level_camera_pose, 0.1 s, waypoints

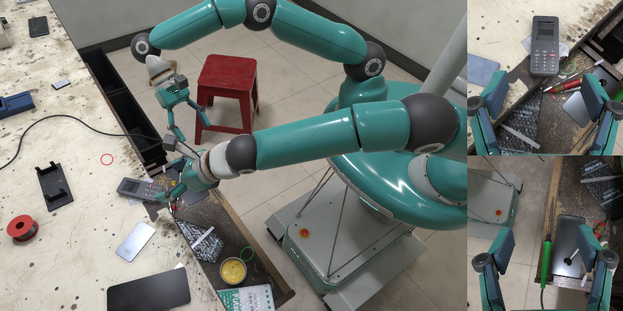R -100 595 560, 48 71 -52, -73 0 -68, 70. L -146 593 398, -73 66 18, 25 0 97, 80. Camera 1451, 1 78 63, 100 -1 0
R475649390548571448427500432070 L464648350427566518525500597080

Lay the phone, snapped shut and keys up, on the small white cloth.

R475649390548571449427499431070 L470642348427566519525500597080
